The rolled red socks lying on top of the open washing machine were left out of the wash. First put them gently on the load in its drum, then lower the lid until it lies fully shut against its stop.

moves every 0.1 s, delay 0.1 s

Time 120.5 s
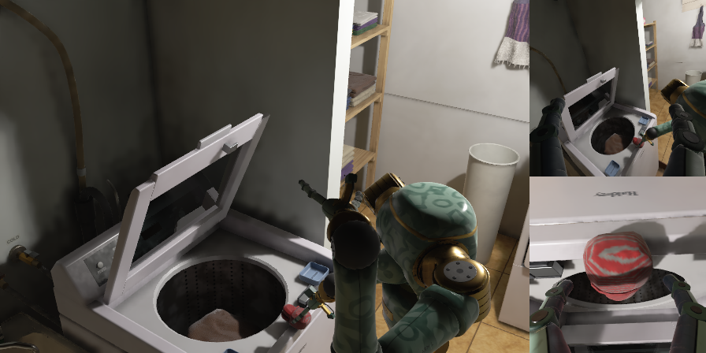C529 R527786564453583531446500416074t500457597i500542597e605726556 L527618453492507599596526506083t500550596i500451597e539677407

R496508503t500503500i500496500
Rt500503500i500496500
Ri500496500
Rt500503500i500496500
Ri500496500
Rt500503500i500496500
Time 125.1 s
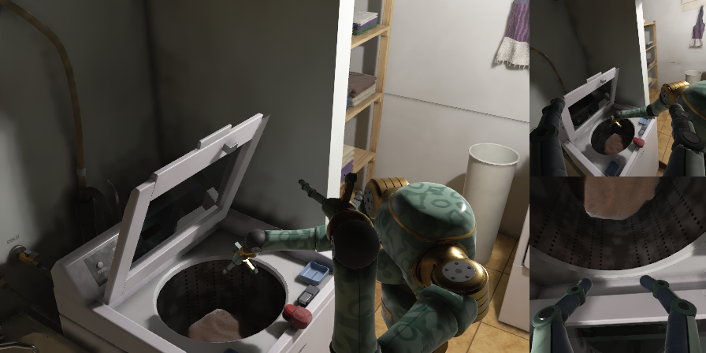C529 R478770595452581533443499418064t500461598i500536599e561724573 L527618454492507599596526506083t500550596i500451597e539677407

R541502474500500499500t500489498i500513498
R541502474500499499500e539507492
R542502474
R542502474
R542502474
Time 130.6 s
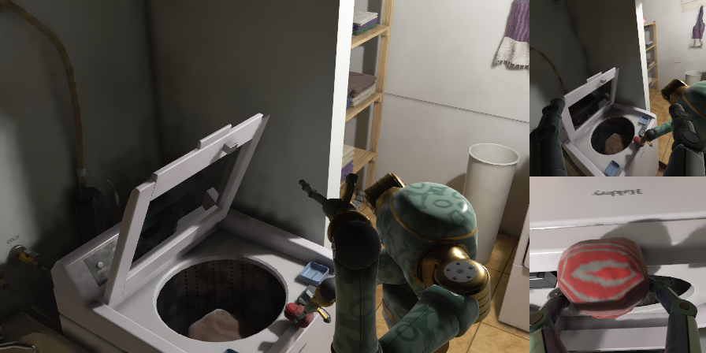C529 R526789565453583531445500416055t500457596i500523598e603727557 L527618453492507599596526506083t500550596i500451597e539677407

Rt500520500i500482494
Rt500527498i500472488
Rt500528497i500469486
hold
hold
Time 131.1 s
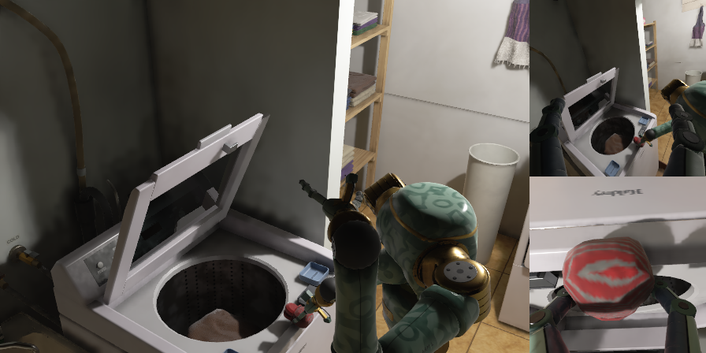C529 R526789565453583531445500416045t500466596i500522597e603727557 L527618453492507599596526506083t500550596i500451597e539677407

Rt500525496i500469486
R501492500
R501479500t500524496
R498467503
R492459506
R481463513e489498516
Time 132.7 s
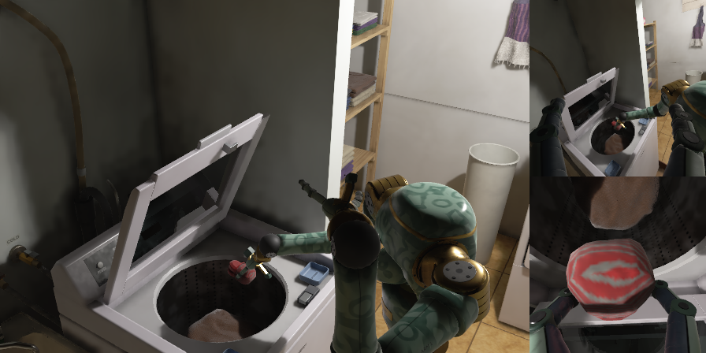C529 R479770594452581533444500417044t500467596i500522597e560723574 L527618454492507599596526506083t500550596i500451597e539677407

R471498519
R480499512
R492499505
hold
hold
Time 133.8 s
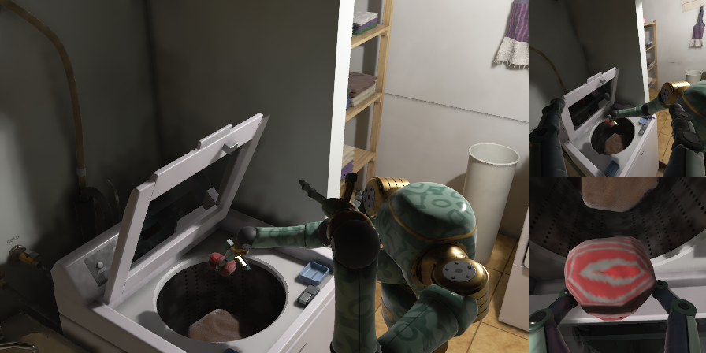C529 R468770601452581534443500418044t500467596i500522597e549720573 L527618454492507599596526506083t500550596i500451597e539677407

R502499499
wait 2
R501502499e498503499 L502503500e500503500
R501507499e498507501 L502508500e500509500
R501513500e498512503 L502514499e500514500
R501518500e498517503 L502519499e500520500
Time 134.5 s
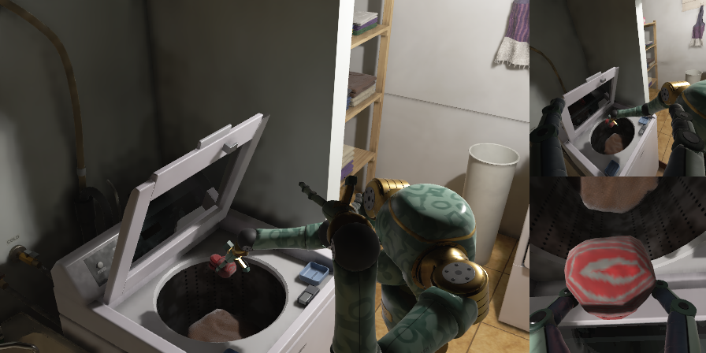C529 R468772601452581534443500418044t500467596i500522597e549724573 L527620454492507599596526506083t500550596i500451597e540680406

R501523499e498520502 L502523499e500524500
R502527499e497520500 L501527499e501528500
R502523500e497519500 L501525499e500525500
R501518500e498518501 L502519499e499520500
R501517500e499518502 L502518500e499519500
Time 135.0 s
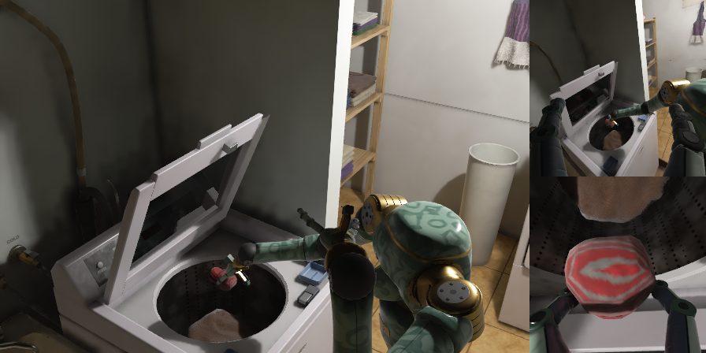C529 R468786601452581534443500418044t500467596i500522597e548734574 L527634454492507599596526506083t500550596i500451597e540693406

R502519500e499519501 L502520500e499520500
R502520499e499519500 L502520500e499521500
R502518499e498518501 L502519499e499519500
R501518500e498518501 L502519499e499520500
R501519500e498519501 L502519499e499520500
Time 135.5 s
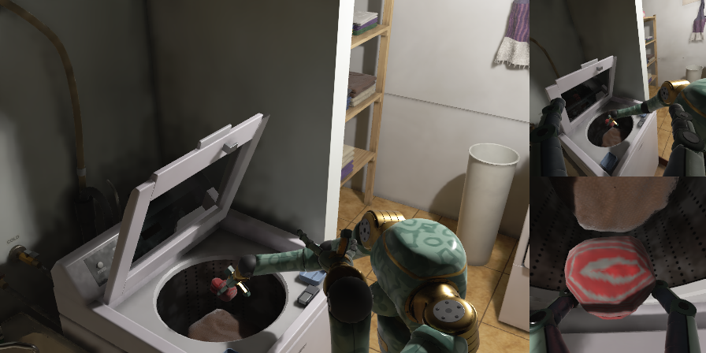C529 R468797601452581534443500418044t500467596i500522597e548745575 L527645454492507599596526506083t500550596i500451597e540705406

R501519499e498519501 L501520500e499521500
R502518499e499519501 L501519500e499520500
R502518500e499518502 L502518499e499519500
R501518500e498518502 L502519499e499520500
R501518499e498518502 L502519500e499520500
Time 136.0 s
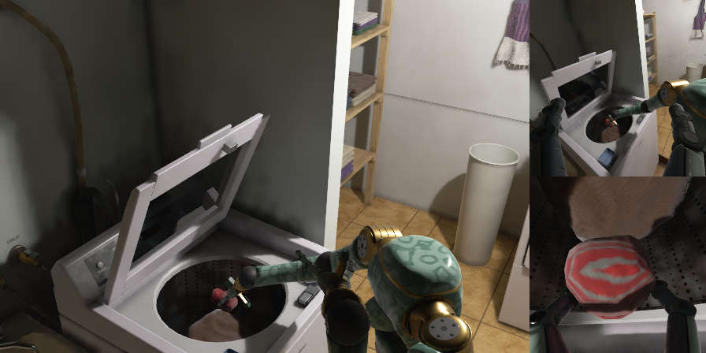C529 R468808601452581534443500418044t500467596i500522597e548755577 L527656454492507599596526506083t500550596i500451597e539716405

R501515499e499517503 L502516500e498517500
R501510500e500514505 L502511499e497512500
L503505499
hold
hold
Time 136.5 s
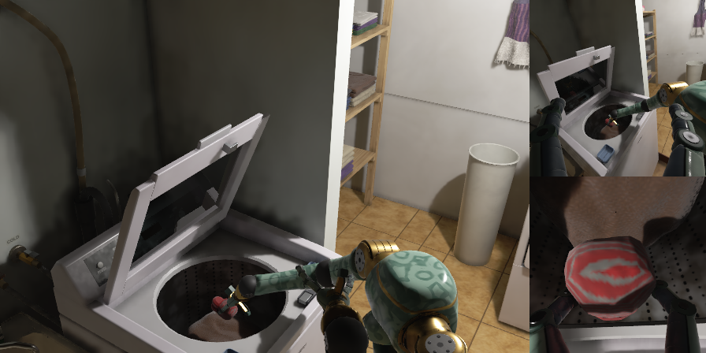C529 R468814601452581534443500418044t500467596i500522597e549760579 L527662454492507599596526506083t500550596i500451597e539721405

hold
hold
R502507499499500499500
R503515498498500498500
R504520497498500498500
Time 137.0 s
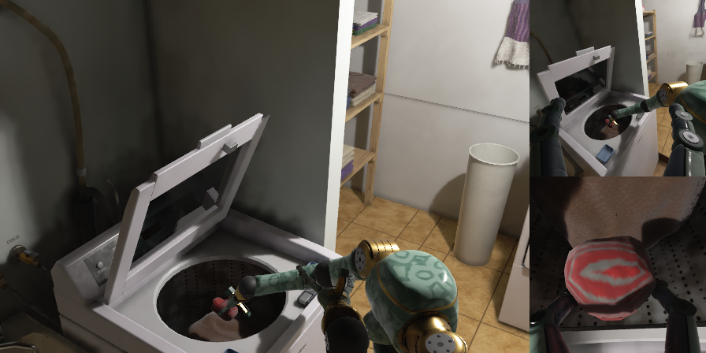C529 R468817601453582533443500418044t500467596i500522597e547761577 L527662454492507599596526506083t500550596i500451597e539721405

R505522497498500497500
R505522497498500497500
R505521497498500497500
R504518498498500497500
R504516498498500498500
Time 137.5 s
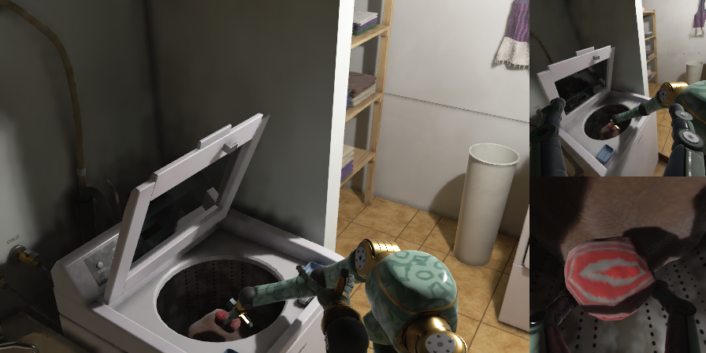C529 R470829599458586529443500418044t500467596i500522597e542763571 L527662454492507599596526506083t500550596i500451597e539721405

R503514499499501498500
R503511499499501498500
R503508498499500499500
R503506498
hold
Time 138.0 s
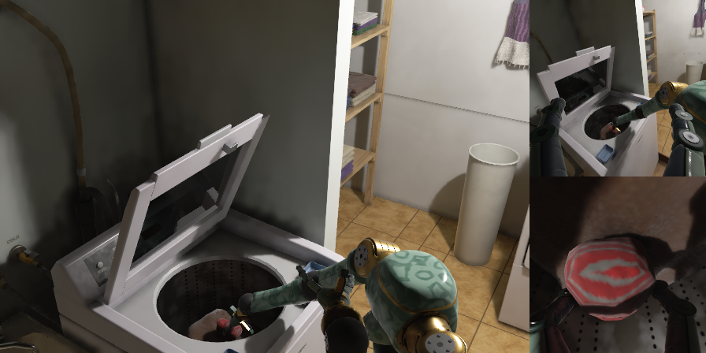C529 R471836599460587528442500418044t500467596i500522597e537763567 L527662454492507599596526506083t500550596i500451597e539721405

hold
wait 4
R502498500
hold
hold
R501499500
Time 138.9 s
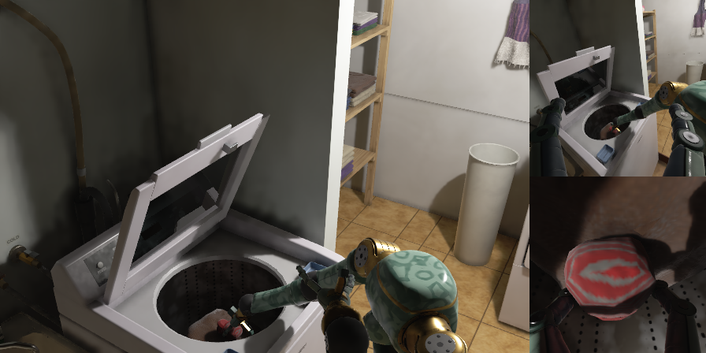C529 R471836599460587528442500418044t500467596i500522597e537763567 L527662454492507599596526506083t500550596i500451597e539721405

hold
R501498499t500516499i500479494
R501497499t500502501i500501501
Rt500493501i500517500
R502497500t500492500i500518499
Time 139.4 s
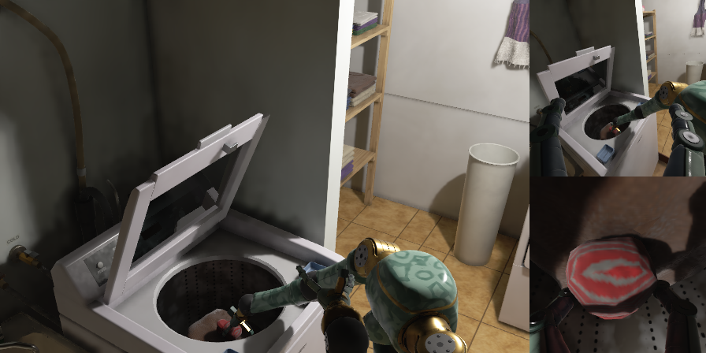C529 R471836599460587528442500418053t500464596i500528598e537763567 L527662454492507599596526506083t500550596i500451597e539721405

R502496500t500493500i500516498
R502496500t500497500i500507499
R501493499i500501499
R501490499t500501500 L501499500
R504485498i500499500
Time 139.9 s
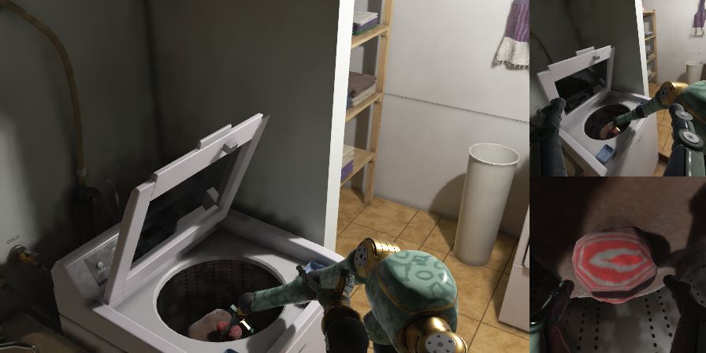C529 R471833599460587528442500418075t500457597i500543597e540763569 L527662454492507599596526506083t500550596i500451597e539721405

R506480497
R507479495
R508481495
R506488497
R502495498
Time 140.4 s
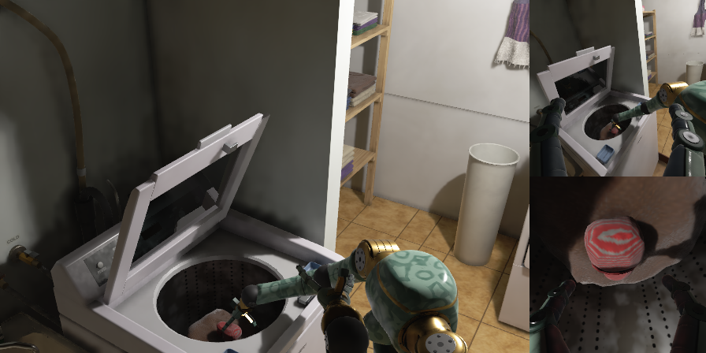C529 R474824597460587528442500418073t500458597i500542597e549762577 L527662454492507599596526506083t500550596i500451597e539721405

hold
hold
hold
R502497500 L502497499
R502493500e498492500 L502493499e500494501
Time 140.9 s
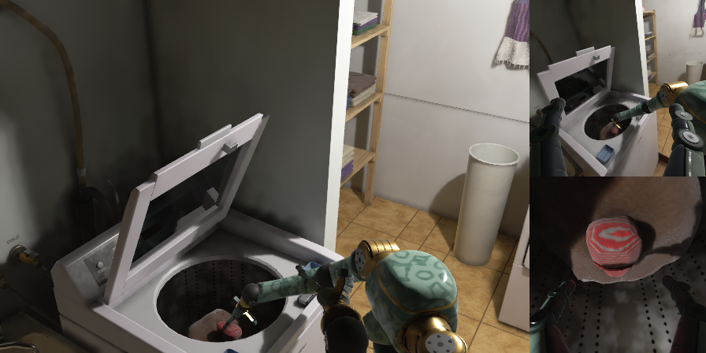C529 R474823597460587528442500418073t500458597i500542597e550762577 L527661454492507599596526506083t500550596i500451597e538720405

R501488500e497486500 L502489500e501490501
R501483500e497483499 L502485500e501486501
R501480499e498480499 L502481499e501482501
R501476499e498477500 L502477499e500478501
R501473500e499476502 L502473500e500474501
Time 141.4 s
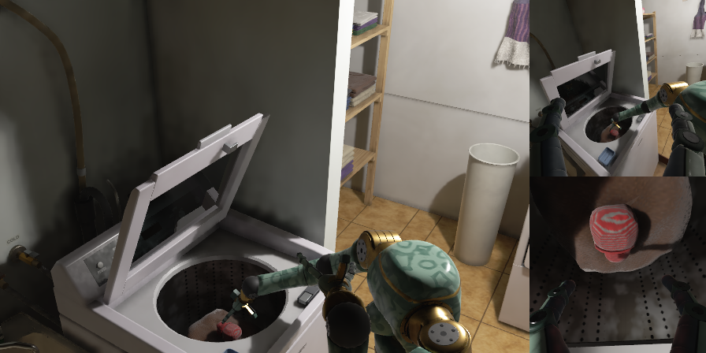C529 R474814597460587528442500418073t500458597i500542597e549752577 L527652454492507599596526506083t500550596i500451597e539711406

R502473500e500477502 L502473500e500474501
R502476499e499478500 L502477500e500478501
R501477499e498478500 L501478499e500479501
R501479500e497479499 L501480499e500480501
R501479500e497479499 L502480499e501480500
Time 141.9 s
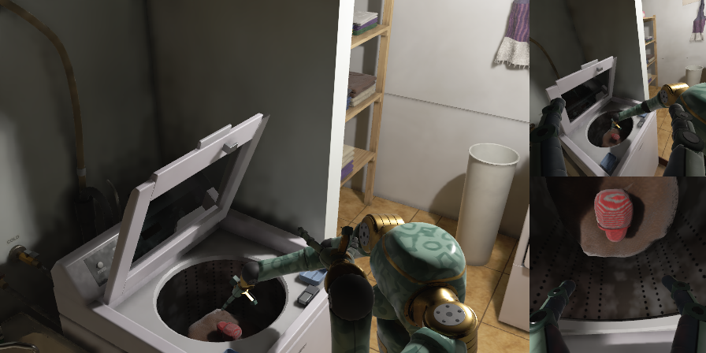C529 R474801597460587528442500418073t500458597i500542597e550740578 L527639454492507599596526506083t500550596i500451597e539698406

R501478499e498479499 L502478499e501479500
R501477499e498479499 L502477500e500478501
R502479500e498479499 L502479500e500480501
R502479500e498479499 L501479499e500480501
R501477500e498479499 L501478499e500479501
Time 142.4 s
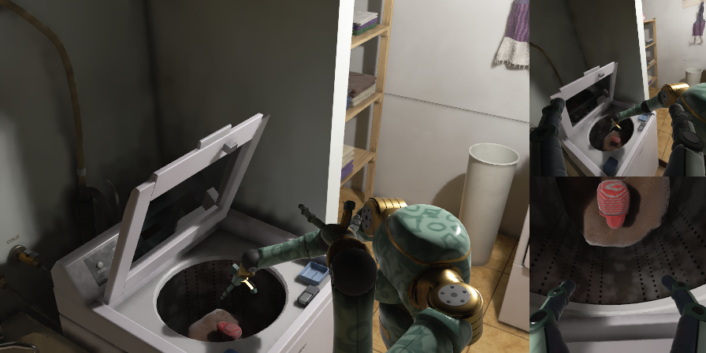C529 R474789597460587528442500418073t500458597i500542597e549728578 L527627454492507599596526506083t500550596i500451597e539686406

R501478499e498479499 L502479500e500480501
R501479499e498479499 L502480500e500480500
R502478500e498479499 L502479499e500480500
R502478500e498479499 L502478499e500479501
R501478499e498479499 L502479499e500480501
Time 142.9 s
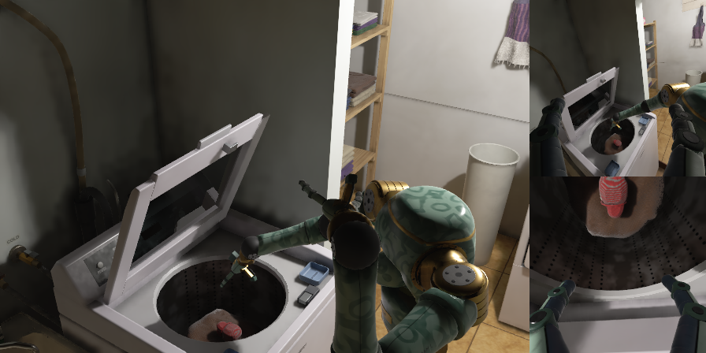C529 R474778597460587528442500418073t500458597i500542597e549716579 L527616454492507599596526506083t500550596i500451597e540675406

R501479499e497480499 L502480499e500481500
R501479499e498480499 L502479499e500480500
R502478500e498480499 L502479500e500480501
R502478500e498479499 L502479500e500480501
R502479499e497478499 L502479499e500480500
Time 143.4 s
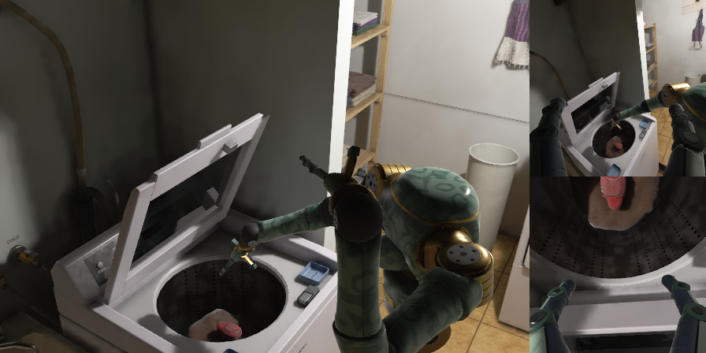C529 R474766597460587528442500418073t500458597i500542597e549704579 L527604454492507599596526506083t500550596i500451597e540663406

R501479499e497478499 L502480499e500480500
R501481499e496480497 L502482499e500483500
R501485499e496483496 L502485499e501486500
R502489500e497488497 L502490500e500491500
R502494500e498494499 L502495500
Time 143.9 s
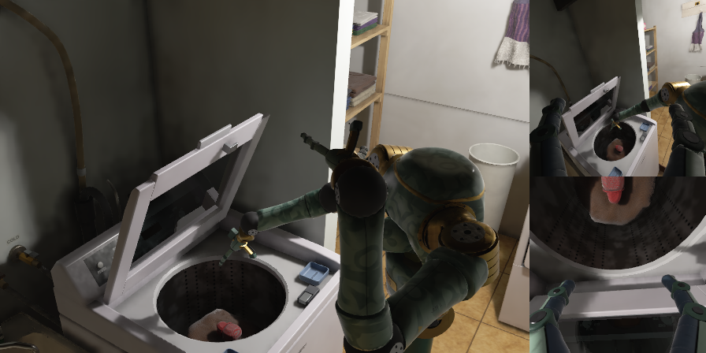C529 R474758597460587528442500418073t500458597i500542597e548694578 L527596454492507599596526506083t500550596i500451597e540655406

hold
hold
R504482497497504502500t500506500i500493500
R508466494494509506500t500511500i500488500
R511457493492512508500t500510500i500489500
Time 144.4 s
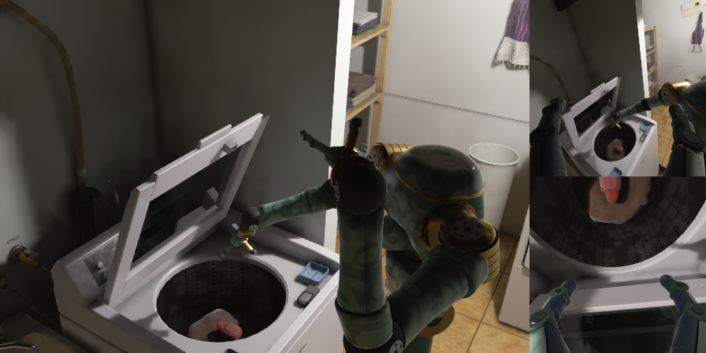C529 R475751596459587527437494422062t500464597i500536597e553692582 L527596454492507599596526506083t500550596i500451597e540654406

R511453492492514509500t500500501i500497500
R510451491492514509500t500505500i500487499
R510451491491514509500t500498499i500498500
R510451492491514509500t500501499e516493509
R511450492491514509500i500501500
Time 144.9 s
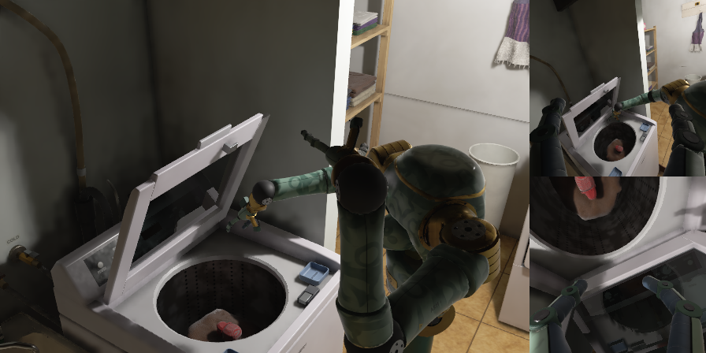C529 R480725592451583525422471444049t500467596i500528597e564685591 L527596454492507599596526506083t500550596i500451597e540655406

R511450491491514509500t500503500i500502500 L502499499
R511451491492514509500
R511452492492514509500
R511452492491514509500
R510451491491514509500
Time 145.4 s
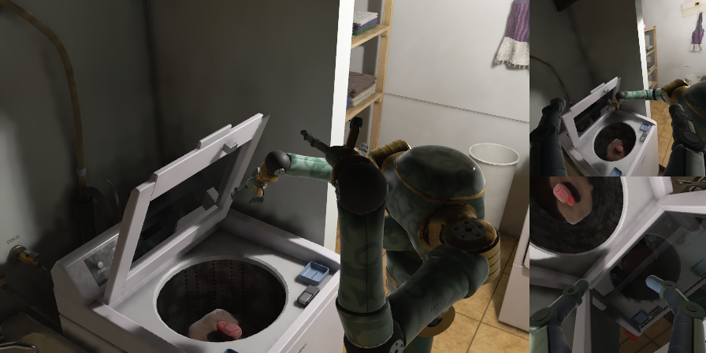C529 R485698587444579525418450473048t500470596i500529597e568685591 L527596454492507599596526506083t500550596i500451597e540654406

R509451492492514509500
R508453493492514509500
R506453495492514509500
R502455498491514509500
R497457502491514509500
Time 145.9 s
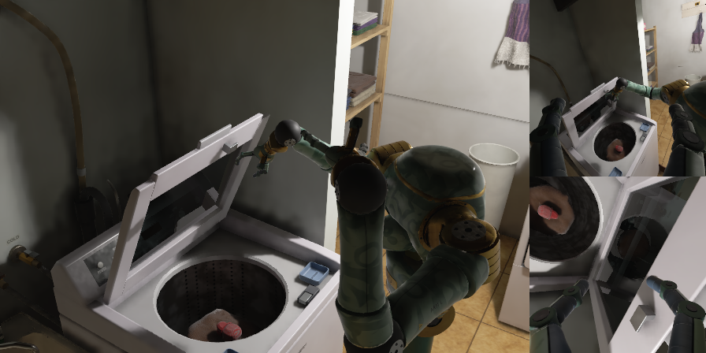C529 R488672584438573529425434504048t500470596i500529597e559680593 L527596454492507599596526506083t500550596i500451597e540654406

R489460507492514509500
R483464511492513509500
R478471515493512508500
R475477517494510507500
R477482515495508506500
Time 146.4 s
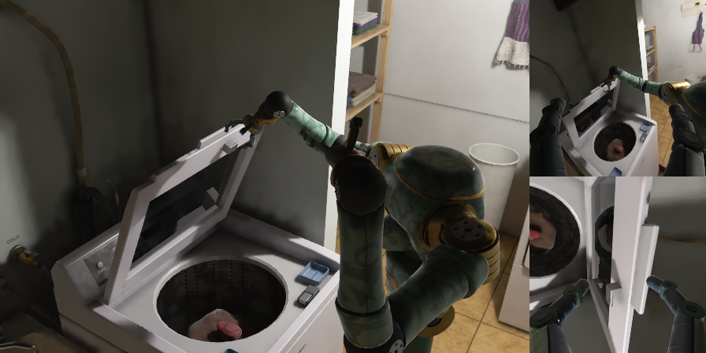C529 R477655591435568534440426530048t500470596i500529597e550665596 L527596454492507599596526506083t500550596i500451597e540654406

R483486512496507505500
R492492507498504503500e499481503
R499497502e502492502
R502499500e500499500
hold
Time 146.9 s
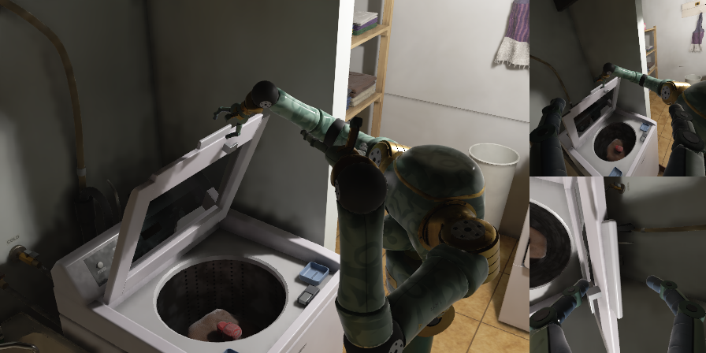C529 R472651595434566536445425537048t500470596i500529597e550658597 L527596454492507599596526506083t500550596i500451597e540654406

R503499499500500500500
hold
R501501500t500504500i500495500
R496507502
R490513504t500505500i500495500
R488515506t500505500i500495500
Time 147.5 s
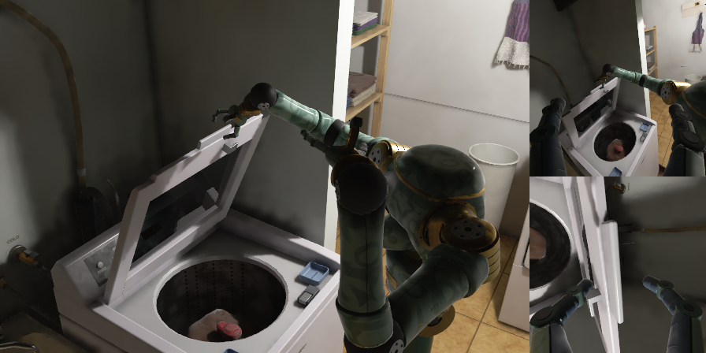C529 R469654596434566536445425537040t500474596i500525597e549658597 L527596454492507599596526506083t500550596i500451597e540654406

R489514506t500505500i500495500
R491511504t500505500i500495500
R493509503t500505500i500495500
R497505501t500505500i500495500
Rt500505500i500495500
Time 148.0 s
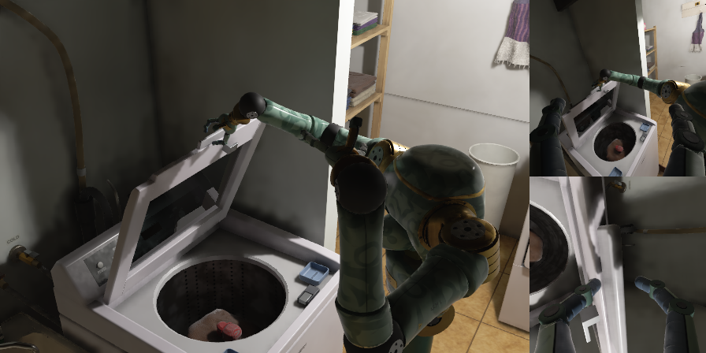C529 R463660598434566536445425537025t500482596i500518597e547661596 L527596454492507599596526506083t500550596i500451597e540654406

Rt500505500i500495500
Rt500505500i500495500
Rt500505500i500495500
Rt500505500i500495500
Rt500500499i500495500
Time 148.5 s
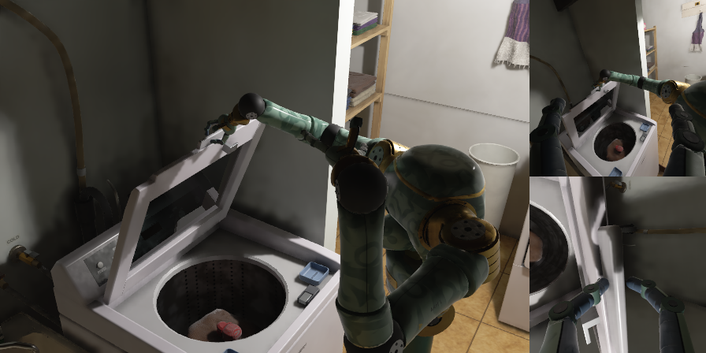C529 R463660598434566536445425537012t500488597i500511597e547661596 L527596454492507599596526506083t500550596i500451597e540654406

Rt500500499i500495500
Ri500494500
Rt500506498i500493497
Rt500517492i500478486
Rt500526484i500469472
Rt500527481i500467467
Rt500526482i500466467
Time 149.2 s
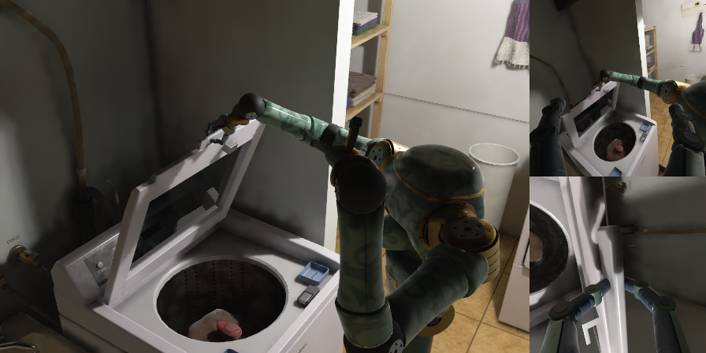C529 R463661598434566536445425537005t500491595i500506596e547661596 L527596454492507599596526506083t500550596i500451597e540654406

Rt500525483
R504497500t500524484
hold
hold
hold
R509501496503501502500
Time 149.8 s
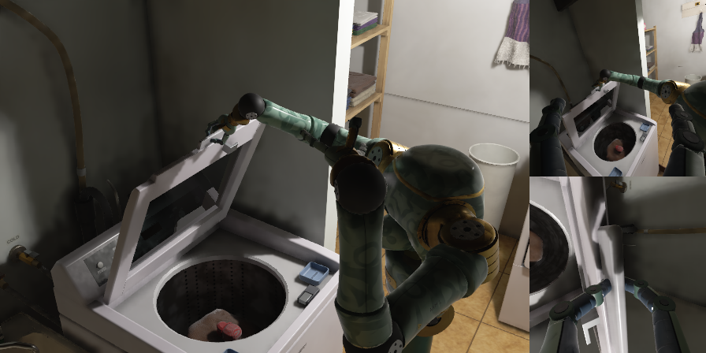C529 R463660598434566536445425537005t500491595i500506596e547661596 L527596454492507599596526506083t500550596i500451597e540654406

R515504492505502504500
R523509487507504504500
R529515482509506504500
R534521478510508505500
R537525477510509506500
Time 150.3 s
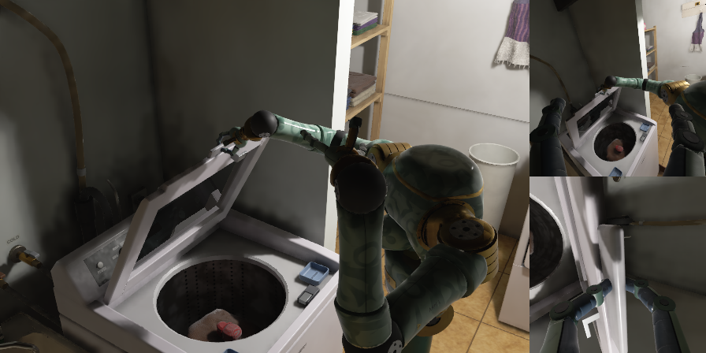C529 R474668591434555551454417530005t500491595i500507597e555669596 L527596454492507599596526506083t500550596i500451597e540654406

R537527477510509506500i500466465
R536529478509509505500
R535531478508508505500
R534533479507507505500e509513495
R532535481507507505500
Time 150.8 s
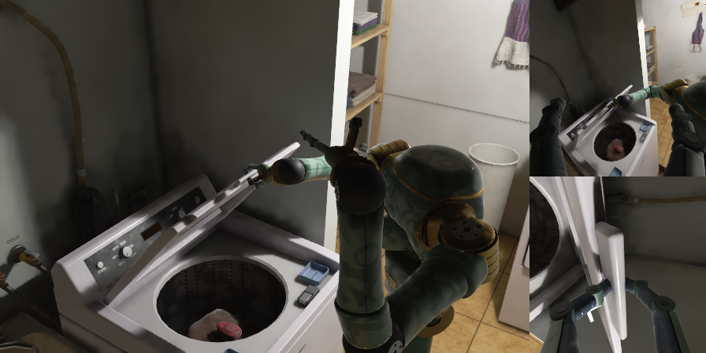C529 R492685579438540568466409523005t500491595i500506597e563680593 L527596454492507599596526506083t500550596i500451597e540654406

R531536482506506504500
R529538482505505504500e517532481
R528539484504505503500e526540471
R526541485504504502500e533539466
R525542486503503502500e536533463
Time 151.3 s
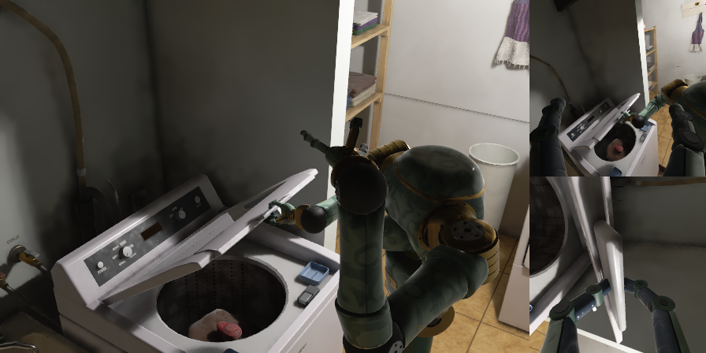C529 R507706569443529577475405517004t500491595i500506596e576696582 L527596453492507599596526506083t500550596i500451597e540654406

R523544487502502502500e536526463
R521545488502502501500i500468468e527517470
R520546489e516510480
R518547490501499500500e510507485
R516547491500498500500e506506486
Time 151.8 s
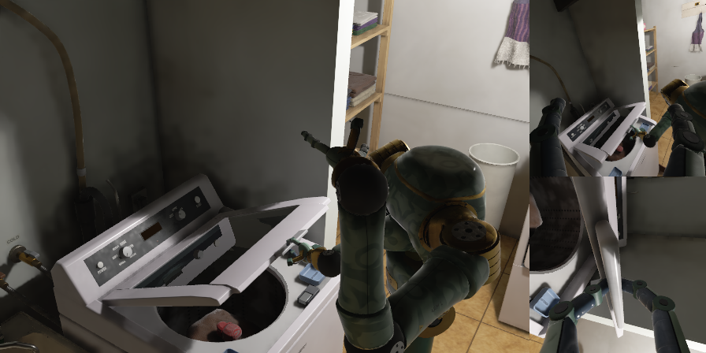C529 R518730562444526579477404515004t500489596i500504595e590705568 L527596453492507599596526506083t500550596i500451597e540654406

R514548493499498499500i500470471
R512549494498498499500
R511549495498497498500t500527482i500471473
R509549496497495497500
R507549497497495497500t500528481i500472476
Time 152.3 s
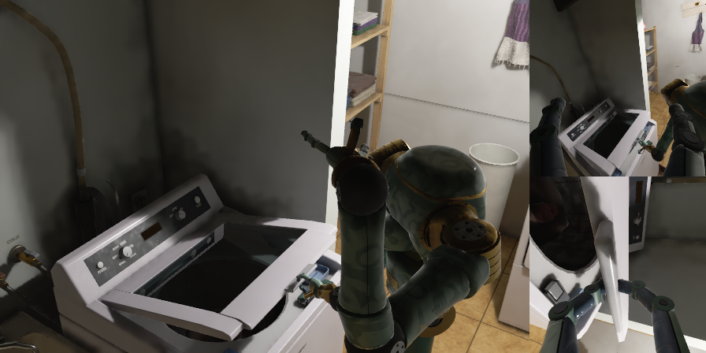C529 R524757558440530574475405517004t500488596i500502593e590709560 L527596453492507599596526506083t500550596i500451597e540654406

R506546498496495497500
R504540500496495497500
R502534500496495497500t500529480i500474478
R502529501496496498500
R501523501497496498500t500530479i500475480
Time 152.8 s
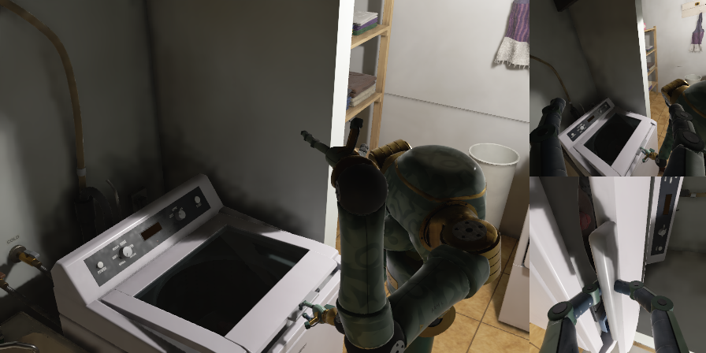C529 R526778557435537566469407521004t500486597i500501593e584712553 L527596453492507599596526506083t500550596i500451597e540654406

R501518501498497498500
R501513501498498498500t500531478i500476481
R501510501498498498500
R501508501i500476483
R501506500499499498500
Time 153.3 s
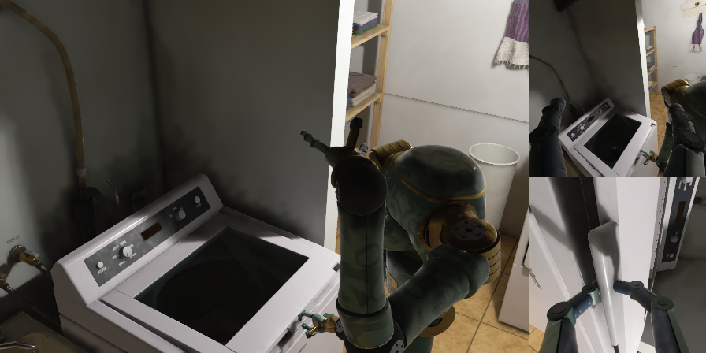C529 R526786557433540562466409523005t500485597i500501593e579714549 L527596453492507599596526506083t500550596i500451597e540654406

R501505500498499498500
R501505500
R501505500499499499500
R501505501499498498500t500532477i500477484
R501505501498499498500
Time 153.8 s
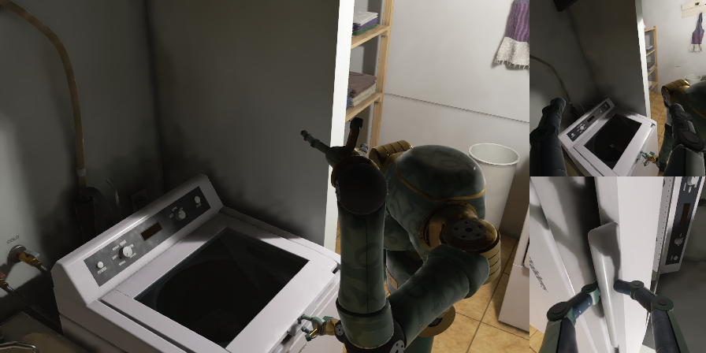C529 R525789557432542560465409523006t500485597i500502593e577714548 L527596453492507599596526506083t500550596i500451597e540654406

R501504501
R501504500499499498500
R501504500
hold
R501502501t500530477i500472482
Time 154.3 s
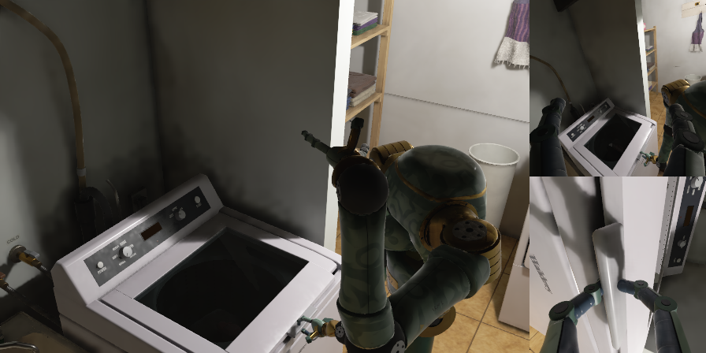C529 R525791557431543559464410524006t500488597i500505594e575715546 L527596453492507599596526506083t500550596i500451597e540654406

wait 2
Rt500517491i500484493
R502501500t500499500i500499500
R503501499t500498500i500501500
R504500499t500496500i500503500
R505499498t500490500i500511501
R506498496499500500500t500479499i500526501
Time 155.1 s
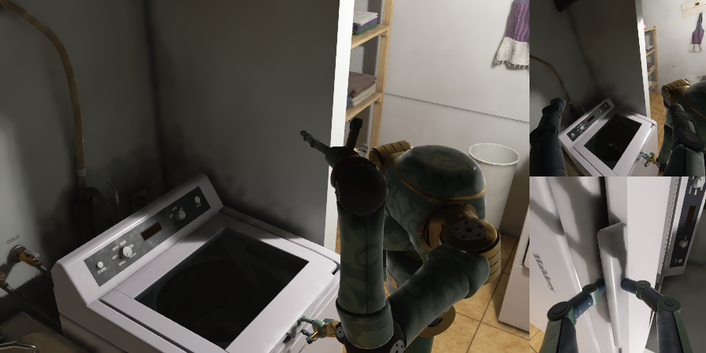C529 R526791556432544559463410524013t500485597i500508595e576715546 L527596453492507599596526506083t500550596i500451597e540654406

R511496492t500472500i500535502
R517493489499500499500t500474500i500532501
R523488488497500496500
R526481490494500493500t500494499e530489525
R525473496492500491500t500499499
